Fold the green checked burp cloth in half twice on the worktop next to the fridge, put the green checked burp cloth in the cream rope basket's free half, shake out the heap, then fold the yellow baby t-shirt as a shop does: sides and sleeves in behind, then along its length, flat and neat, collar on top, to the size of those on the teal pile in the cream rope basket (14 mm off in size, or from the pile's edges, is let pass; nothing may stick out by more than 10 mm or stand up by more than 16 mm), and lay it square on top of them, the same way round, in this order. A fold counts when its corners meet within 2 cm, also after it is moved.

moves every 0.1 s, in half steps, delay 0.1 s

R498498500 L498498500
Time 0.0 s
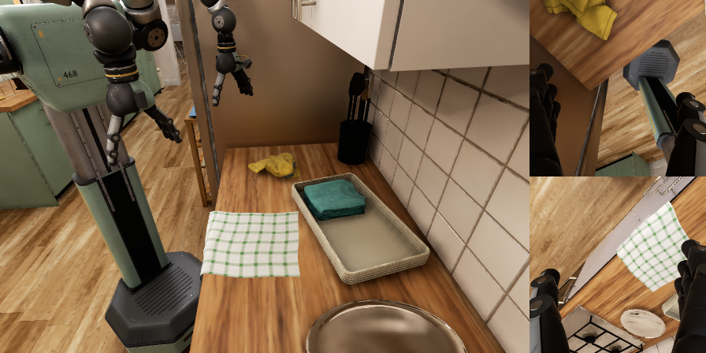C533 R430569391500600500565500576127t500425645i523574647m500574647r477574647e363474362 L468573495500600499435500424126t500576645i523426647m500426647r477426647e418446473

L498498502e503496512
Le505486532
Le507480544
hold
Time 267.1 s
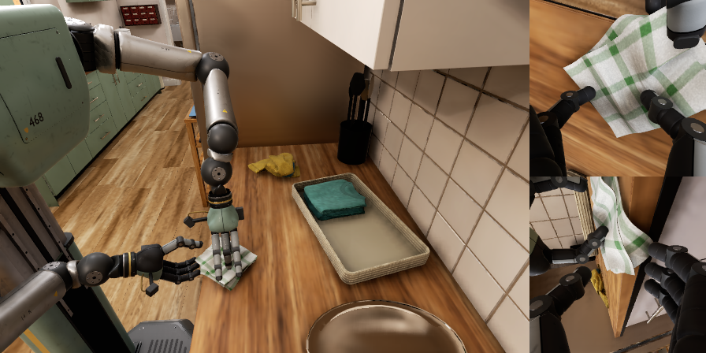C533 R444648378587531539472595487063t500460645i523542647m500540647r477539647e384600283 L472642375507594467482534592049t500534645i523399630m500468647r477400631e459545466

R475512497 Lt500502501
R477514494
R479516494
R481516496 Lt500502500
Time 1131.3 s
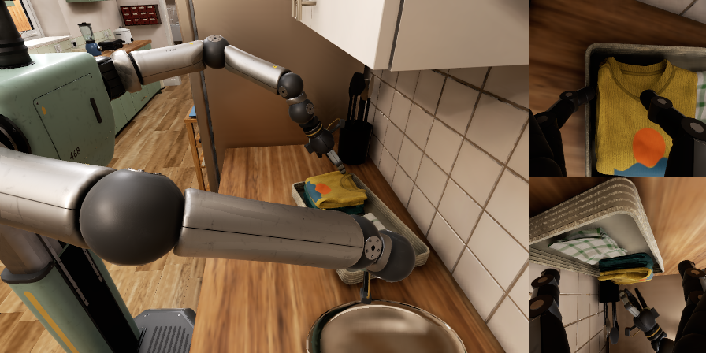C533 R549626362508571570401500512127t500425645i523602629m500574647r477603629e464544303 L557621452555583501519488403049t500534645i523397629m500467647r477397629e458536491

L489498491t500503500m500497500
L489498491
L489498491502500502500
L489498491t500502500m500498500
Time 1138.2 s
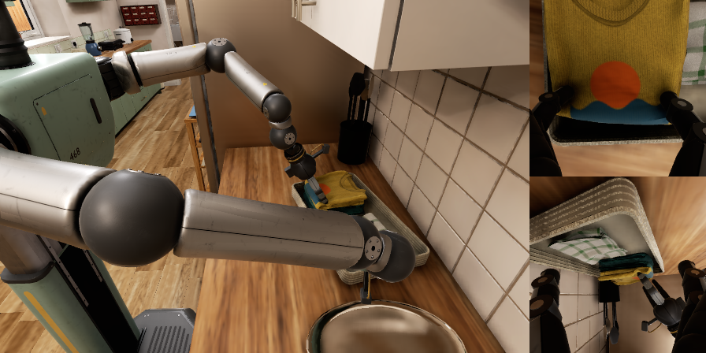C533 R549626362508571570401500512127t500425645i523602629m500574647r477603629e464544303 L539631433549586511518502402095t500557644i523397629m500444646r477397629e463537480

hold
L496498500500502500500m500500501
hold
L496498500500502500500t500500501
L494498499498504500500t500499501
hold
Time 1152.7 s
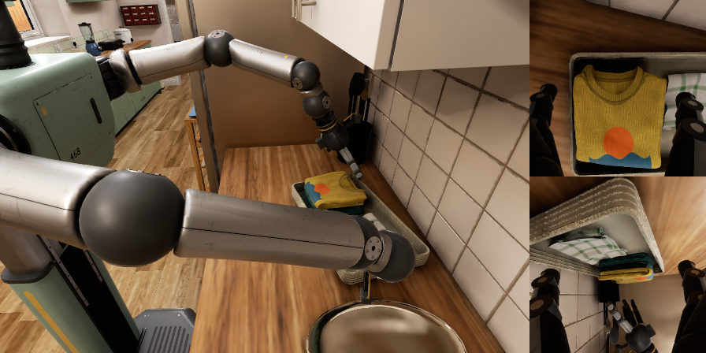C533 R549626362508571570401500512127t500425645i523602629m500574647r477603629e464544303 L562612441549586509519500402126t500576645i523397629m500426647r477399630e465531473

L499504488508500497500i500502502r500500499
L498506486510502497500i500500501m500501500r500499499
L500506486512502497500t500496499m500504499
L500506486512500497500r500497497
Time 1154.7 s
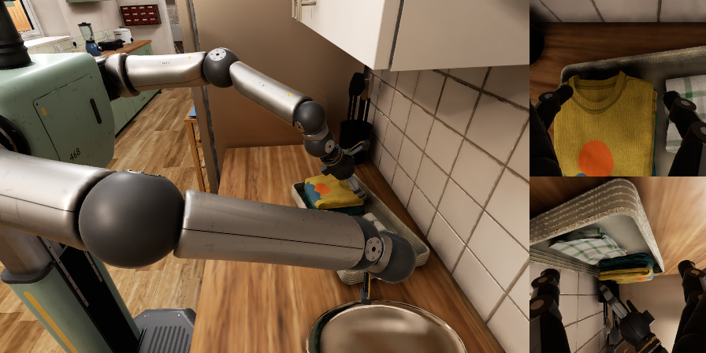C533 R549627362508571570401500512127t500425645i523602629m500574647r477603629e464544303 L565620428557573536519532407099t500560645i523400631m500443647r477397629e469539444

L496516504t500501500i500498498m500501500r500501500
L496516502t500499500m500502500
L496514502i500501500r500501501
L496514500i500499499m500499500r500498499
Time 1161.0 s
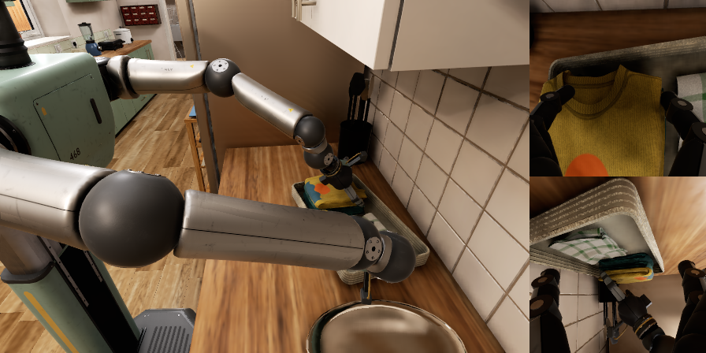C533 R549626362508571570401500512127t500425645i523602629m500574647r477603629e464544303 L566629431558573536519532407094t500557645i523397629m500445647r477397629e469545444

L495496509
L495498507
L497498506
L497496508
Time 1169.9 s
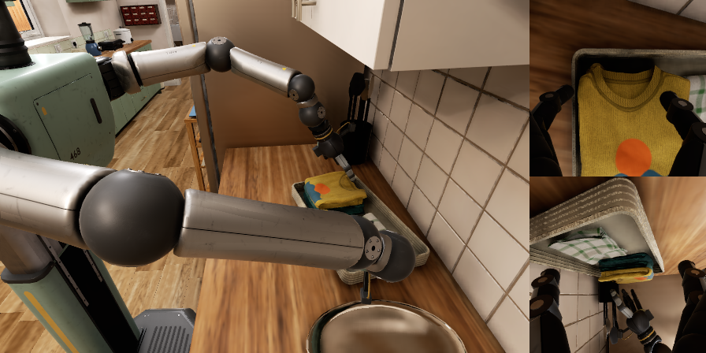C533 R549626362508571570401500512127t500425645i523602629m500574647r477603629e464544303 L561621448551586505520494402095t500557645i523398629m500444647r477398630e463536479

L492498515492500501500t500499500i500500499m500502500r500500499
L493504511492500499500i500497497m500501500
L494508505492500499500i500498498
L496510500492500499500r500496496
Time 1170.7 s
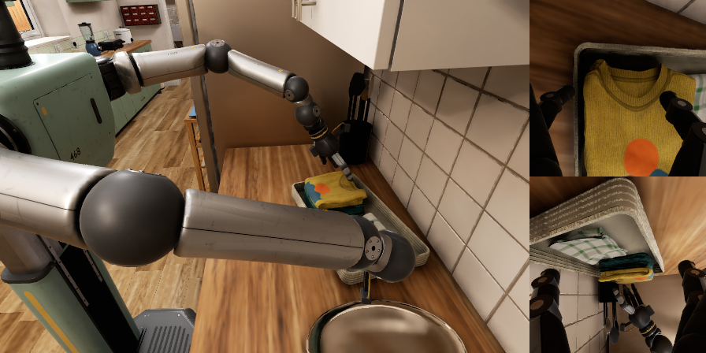C533 R549627362508571570401500512127t500425645i523602629m500574647r477603629e464544303 L560625450553585495520482404094t500557645i523404635m500445647r477401633e460539488

L498510500492500499500
L498508500494500497500r500496496
L498508500494500497500
L496506498e502502496
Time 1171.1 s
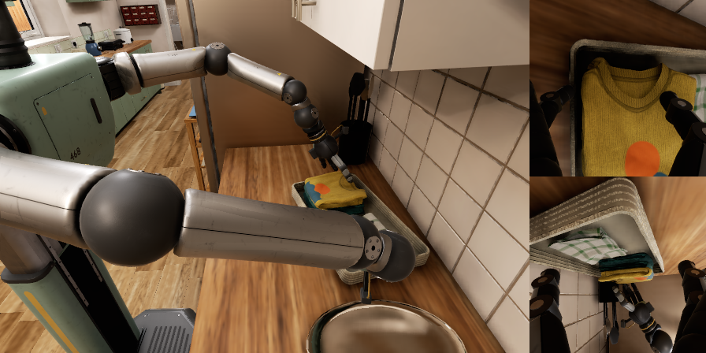C533 R549626362508571570401500512127t500425645i523602629m500574647r477603629e464544303 L560627450554584491519477405094t500557645i523405635m500445647r477402633e458542491

L497500494
L499496490r500496496
L497498492
L497498492
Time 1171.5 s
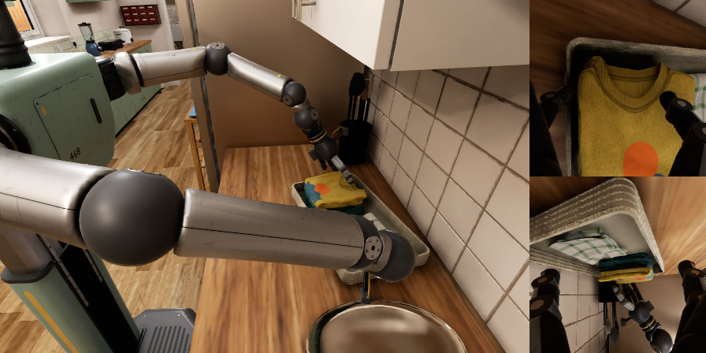C533 R549626362508571570401500512127t500425645i523602629m500574647r477603629e464544303 L560628449554583490519476405094t500557645i523405635m500445647r477402633e458541490

L497498494
L499500494r500496496
L499500492
L499498492
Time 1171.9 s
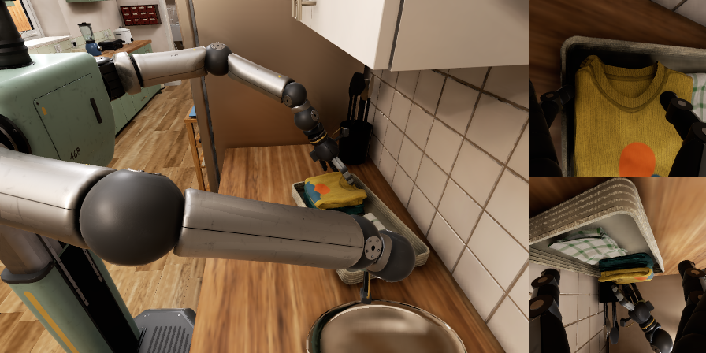C533 R549626362508571570401500512127t500425645i523602629m500574647r477603629e464544303 L561628448554583490519476405094t500557645i523405635m500445647r477402633e459542490

L497498494
L498498496r500496496
hold
hold
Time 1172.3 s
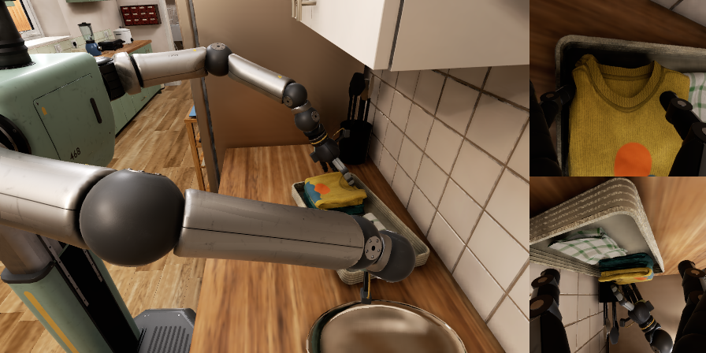C533 R549626362508571570401500512127t500425645i523602629m500574647r477603629e464544303 L561628447554583490519476405094t500557645i523405635m500445647r477403634e459542489

hold
hold
Lr500496496
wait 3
Lr500496497
L496498500
L496498504
L495496509r500496496
L495496511
L495496511r500496497
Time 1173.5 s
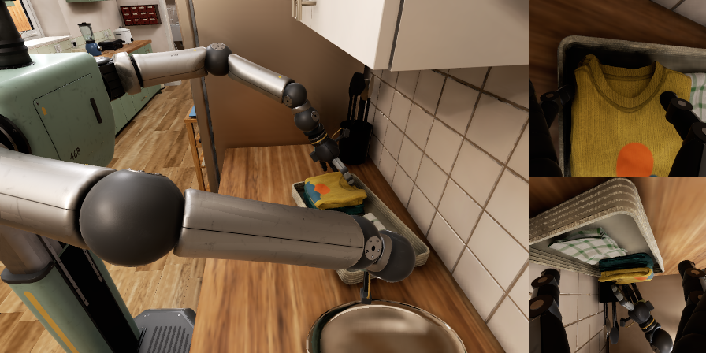C533 R549626362508571570401500512127t500425645i523602629m500574647r477603629e464544303 L561628448554583490519476405094t500557645i523405635m500445647r477400632e459542489

L495496511
L495496509
L496490504r500499499
L496484500502500502500t500501500m500499500
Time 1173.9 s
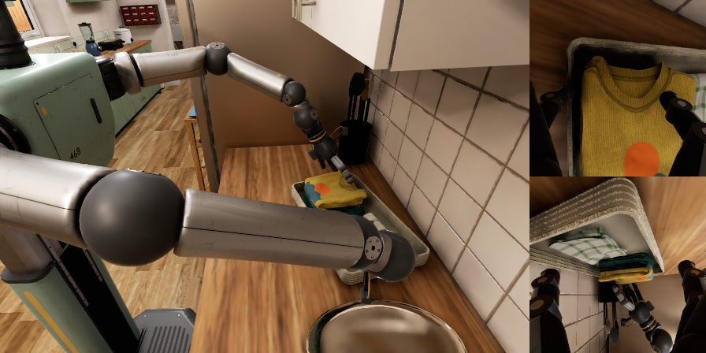C533 R549626362508571570401500512127t500425645i523602629m500574647r477603629e464544303 L560627450554583490519476405094t500557645i523405635m500445647r477398629e458541491

L498482498504500502500
L498484496506500501500
L496484498
L496482498504500502500
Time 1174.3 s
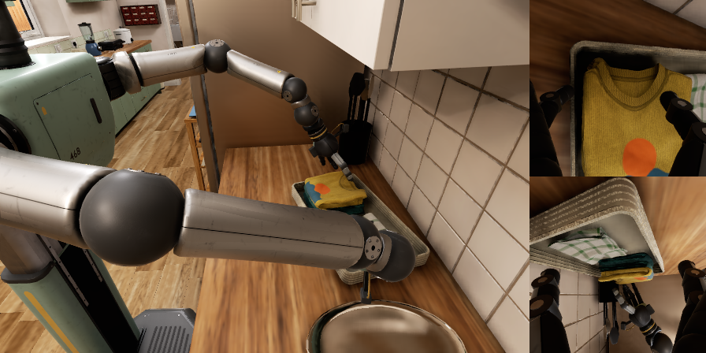C533 R549626362508571570401500512127t500425645i523602629m500574647r477603629e464544303 L560624450553584492519479404095t500557645i523405635m500445647r477398629e459539490

L496482498504500502500
L496484496504500502500t500502500m500498500
L495486494506500501500t500503500m500497500
L495486492506500501500t500502500m500498500
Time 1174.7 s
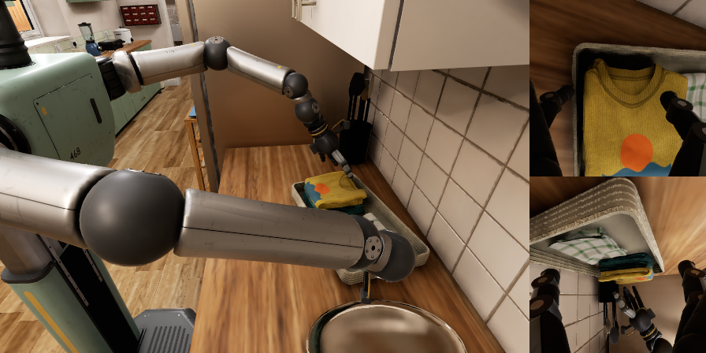C533 R549626362508571570401500512127t500425645i523602629m500574647r477603629e464544303 L560621450552585495520482404095t500557645i523405635m500444647r477398629e459537489

L495486489506500501500t500504500m500496500
L495486489506500501500t500501500m500499500
L495486489506500501500t500504500m500496500
L493486489506500501500t500501500m500499500
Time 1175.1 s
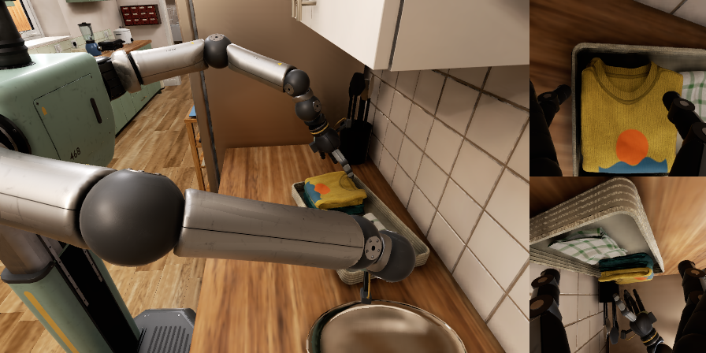C533 R549626362508571570401500512127t500425645i523602629m500574647r477603629e464544303 L559619448551586499520486403102t500560645i523405635m500441647r477398629e460535486

L493488489506500501500t500505500m500496500
L495488490506500499500t500501500m500499500
L495486490506500499500t500504500m500496500
L493486489504500502500t500501500m500499500
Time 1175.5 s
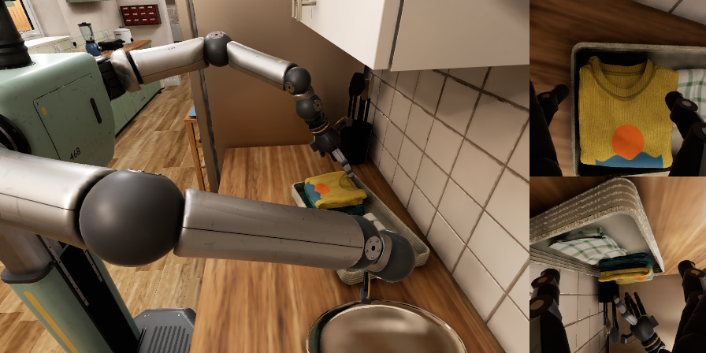C533 R549626362508571570401500512127t500425645i523602629m500574647r477603629e464544303 L558616446551586502520491402108t500564645i523405635m500438647r477398629e461533483

L493486489504500502500t500504500m500496500
L495486489506500501500t500501500m500499500
L495488489506500501500t500504500m500496500
L495488489506500501500t500501500m500499500
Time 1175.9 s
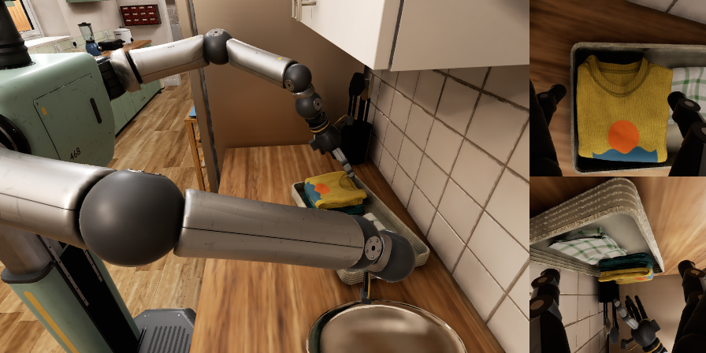C533 R549626362508571570401500512127t500425645i523602629m500574647r477603629e464544303 L558614443550586506520495402114t500566645i523405635m500435647r477398629e462531480

L493486491506500501500t500504500m500496500
L493486491506500501500t500507500m500494500
Lt500507500m500493500
Lt500505500
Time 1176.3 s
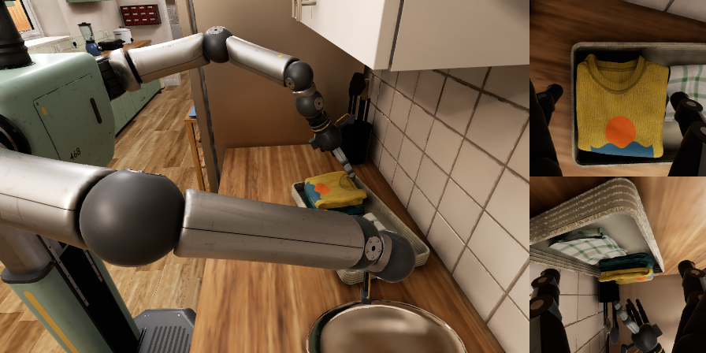C533 R549626362508571570401500512127t500425645i523602629m500574647r477603629e464544303 L557611441549587510520500402122t500571645i523405635m500431647r477398629e463529476

hold
hold
R494496501 L494498499
R488494499 L488498497
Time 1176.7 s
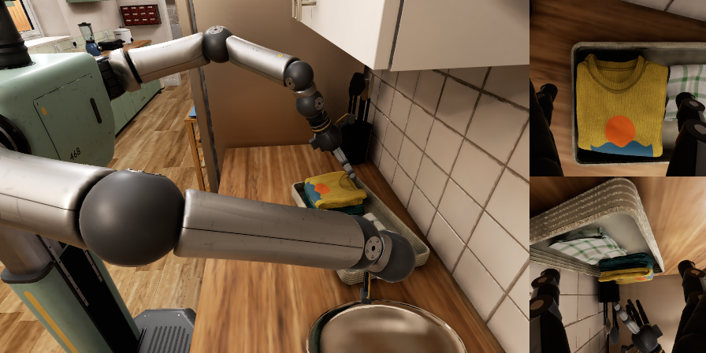C533 R549626362508571570401500512127t500425645i523602629m500574647r477603629e464544303 L557611441549587510520500402126t500576645i523405635m500426647r477398629e463529476

R483490496 L479496496500500498500
R477488492 L474494497500500496500
R471484491 L467494494499500494500
R465482492 L461494492499500494500
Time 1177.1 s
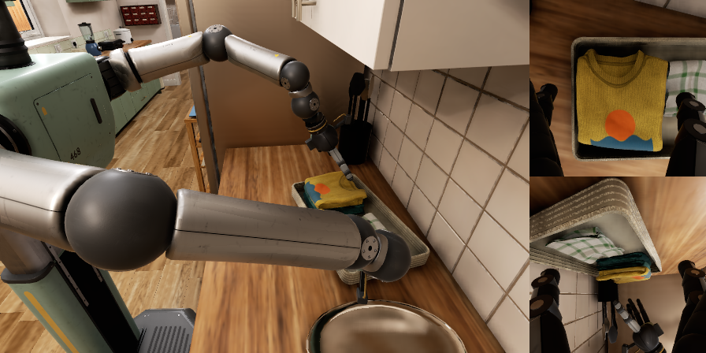C533 R547625361509571570401500512127t500425645i523602629m500574647r477603629e463541299 L554611440550586510520500402126t500576645i523405635m500426647r477398629e462528478

R463480490 L457494493499500494500
R460480488e482492466 L457494491501500494500
R462482488e482490466 L455496491501500494500
R462482488 L455496491500500496500
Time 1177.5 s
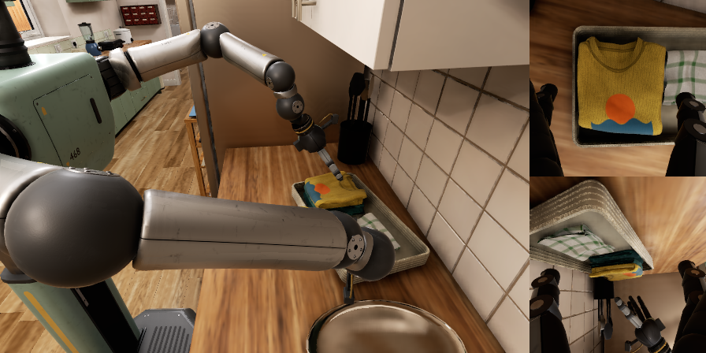C533 R539621359509571570401500512127t500425645i523602629m500574647r477603629e459537291 L545610438554583510520499402126t500576645i523405635m500426647r477398629e460527484

R463480490 L455494491499500494500
R461482490 L455496493499500494500
R461480490e478498466 L455494493501500494500
R460480488 L457494491501500494500
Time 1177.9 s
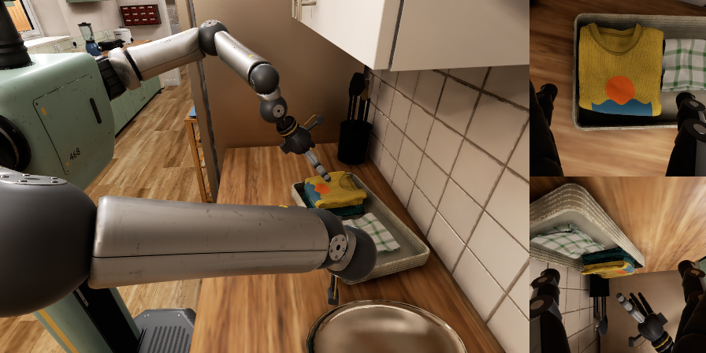C533 R531618357509571570401500512127t500425645i523602629m500574647r477603629e454533283 L536609436558581510520498402126t500576645i523405635m500426647r477398629e458526488

R462482488 L457496491499500494500
R462482488 L455496491500500496500
R461480490 L455494491500500496500
R461482490 L457494493501500494500
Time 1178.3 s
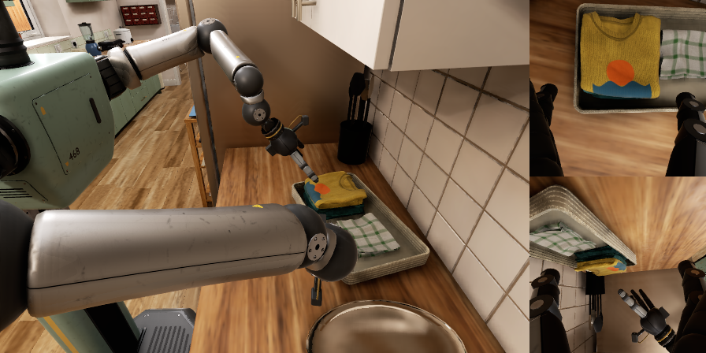C533 R524614354509571570401500512127t500425645i523602629m500574647r477603629e448531276 L527609434561578510520497402126t500576645i523405635m500426647r477398629e456525490

R463482490 L457494493501500494500
R463482490 L455494491499500494500
R463480490 L455494491499500494500e503488488
R461480490e475506475 L457496491501500494500e504476479
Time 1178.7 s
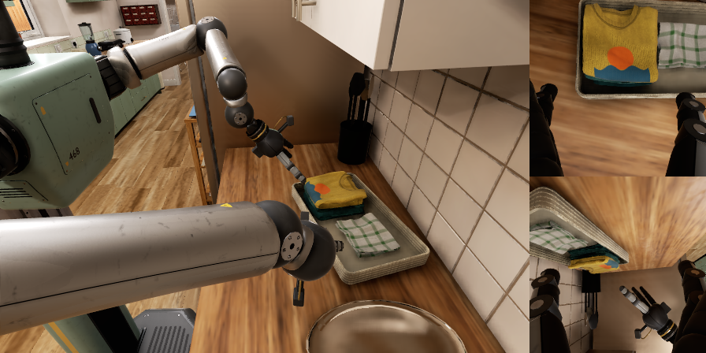C533 R516610352509571570401500512127t500425645i523602629m500574647r477603629e442529270 L518607432565575510519496402126t500576645i523405635m500426647r477398629e456524490

R465480490 L459496492501500494500e503466474
R467486490 L461494492e503464468
R471486493 L467496494500500496500e501468474
R475490495 L474498497500500496500e501478476
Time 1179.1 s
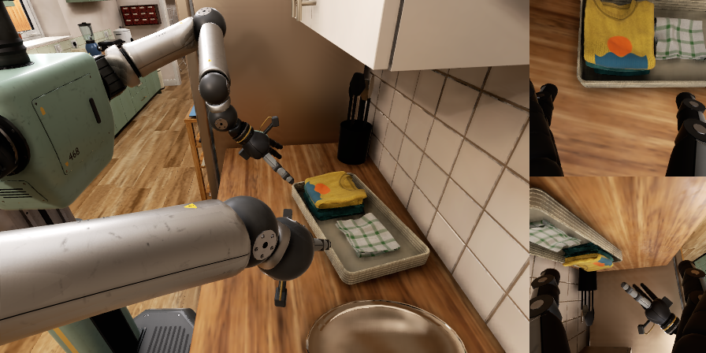C533 R508607350509571570401500512127t500425645i523602629m500574647r477603629e435529264 L509607430568572510519496402126t500576645i523405635m500426647r477398629e456517485

R484492498 L482498500
R490494499 L488498499
L492498501
hold
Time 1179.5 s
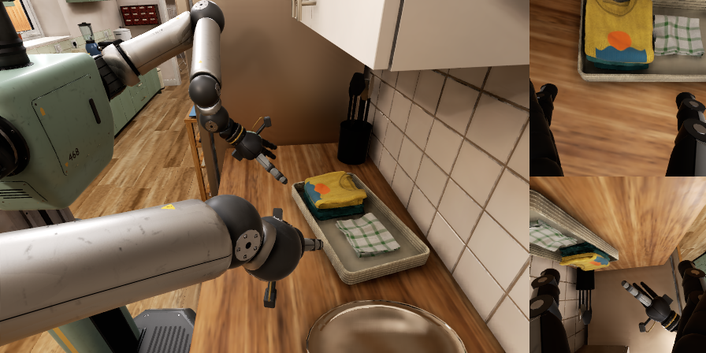C533 R505605348508571570401500512127t500425645i523602629m500574647r477603629e432529262 L505606429570571510519495402126t500576645i523405635m500426647r477398629e456513481

hold
hold
hold
hold
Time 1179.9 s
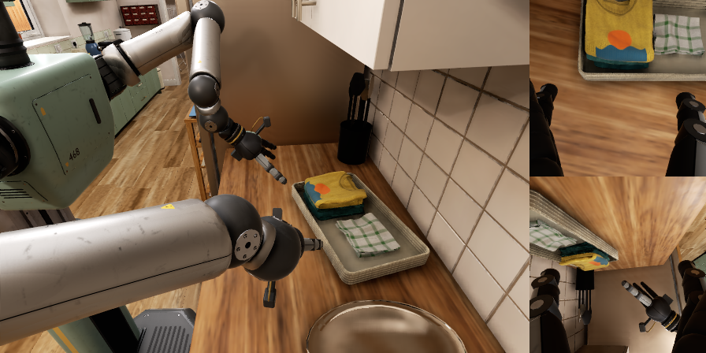C533 R505605348508571570401500512127t500425645i523602629m500574647r477603629e432529262 L505606429569571510519495402126t500576645i523405635m500426647r477398629e456513481

hold
hold
hold
hold
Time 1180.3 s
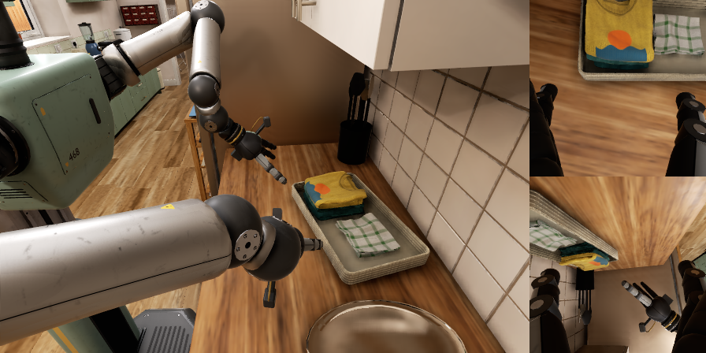C533 R505605348508571570401500512127t500425645i523602629m500574647r477603629e432529262 L505606429569571510519495402126t500576645i523405635m500426647r477398629e456513481

hold
hold
hold
hold
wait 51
done
